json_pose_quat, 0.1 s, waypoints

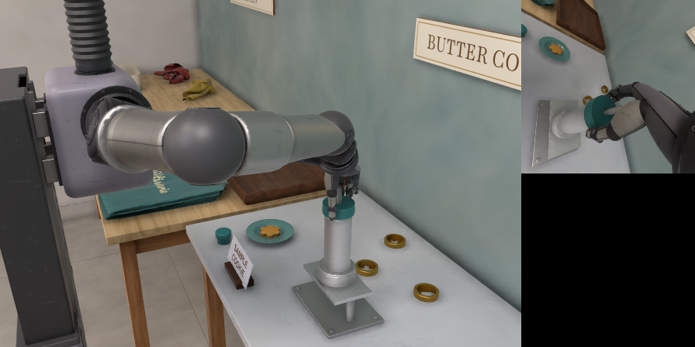R 432 -199 1027, 0 0 -100, 71 70 0, 61, tips 13 3 104, 19 77 105, 5 77 105, -9 36 47. Base. Camera -6 -982 1488, 31 86 -40, 93 -36 -3
{"arm": {"position": [0.432, -0.199, 1.027], "rotation": [0.001, -0.385, -0.923, -0.001], "gripper": 0.061, "thumb": [0.013, 0.003, 0.104], "index": [0.019, 0.077, 0.105], "middle": [0.005, 0.077, 0.105], "ring": [-0.009, 0.036, 0.047]}, "base": [0.000, 0.000, 0.000]}

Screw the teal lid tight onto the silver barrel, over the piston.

{"arm": {"position": [0.431, -0.200, 1.028], "rotation": [0.000, -0.432, -0.902, -0.001], "gripper": 0.073, "thumb": [0.014, -0.005, 0.103], "index": [0.020, 0.080, 0.105], "middle": [0.005, 0.080, 0.105], "ring": [-0.009, 0.034, 0.053]}}
